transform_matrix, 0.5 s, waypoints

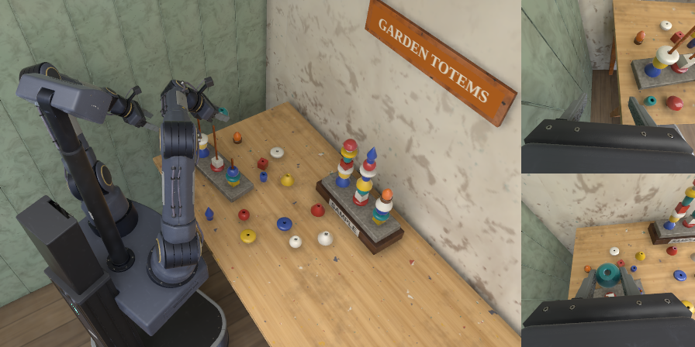R 519 36 301, 66 -23 -72, -33 -94 0, 42. L 444 346 135, 58 -27 -76, -42 -91 0, 76. Base. Camera -353 -837 1428, 50 40 -76, 62 -78 0
right matrix: 0.676 -0.334 0.657 0.519 -0.240 -0.942 -0.233 0.036 0.697 0.000 -0.717 0.301; gripper: 0.042
left matrix: 0.692 -0.424 0.584 0.444 -0.324 -0.906 -0.274 0.346 0.645 0.000 -0.764 0.135; gripper: 0.076
base: 0.000 0.000 0.000

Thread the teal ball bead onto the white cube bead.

right matrix: 0.671 -0.343 0.657 0.489 -0.245 -0.939 -0.240 0.055 0.700 0.000 -0.714 0.308; gripper: 0.032
left matrix: 0.690 -0.432 0.581 0.444 -0.331 -0.902 -0.277 0.346 0.644 -0.001 -0.765 0.136
base: 0.000 0.000 0.001
